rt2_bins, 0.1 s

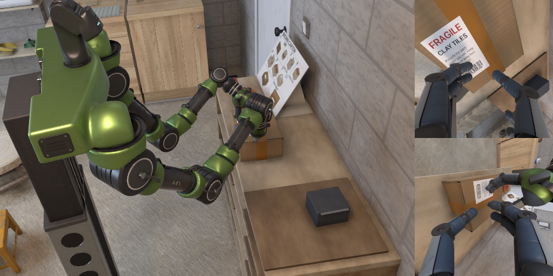R 591 238 205, 15 77 -62, 12 60 79, 22, tips 0 -20 146, 12 18 146, -12 19 146. L 622 339 156, 23 -26 -94, 62 -71 34, 35, tips 0 24 145, 12 -28 147, -12 -28 147. Base. Camera 112 -995 1193, 18 77 -61, 95 -29 -8

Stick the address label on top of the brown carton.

0 128 128 128 128 128 128 211 128 128 128 128 128 128 128 128 128 129 137 141 128 128 128 193 128 128 128 128 128 128 128 129 128 128 128 128
